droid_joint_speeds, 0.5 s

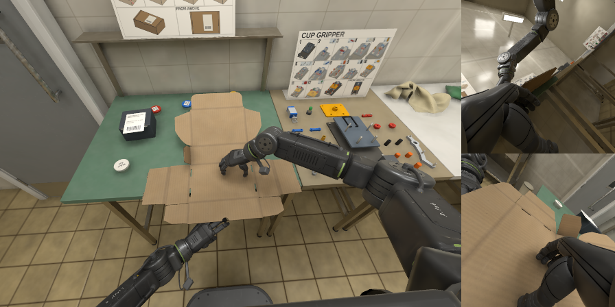R joints 56 34 -76 89 82 -50 -33, 504 -46 865, 1 1 -100, 21 98 1, 62, tips 13 2 105, 17 76 105, 4 77 105, -10 77 102, -23 77 91. L joints -14 31 -39 101 -31 18 42, 332 15 785, 42 -59 -69, -39 56 -72, 61, tips 12 -3 105, 18 -77 105, 3 -76 105, -10 -77 102, -22 -75 92. Torso joints 771. Base. Camera 127 -5 1437, 63 -5 -77, -7 -100 0

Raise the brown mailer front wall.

[0.00, 0.00, 0.00, 0.00, 0.00, 0.00, 0.00, 0.42, 0.000, 0.000, 0.000, 0.000, 0.000, 0.000, 0.000, 0.000, 0.000, 0.000, 0.000, 0.000, 0.000, 0.000, 0.000, 1.35, 0.62, -1.32, 0.65, 0.70, -1.09, 0.17, 0.24, 0.000, 0.000, 0.000, 0.000, 0.000, 0.000, 0.000, 0.000, 0.000, 0.000, 0.000, 0.000, 0.000, 0.000, 0.000, 0.000, 0.000, 0.000, 0.000]
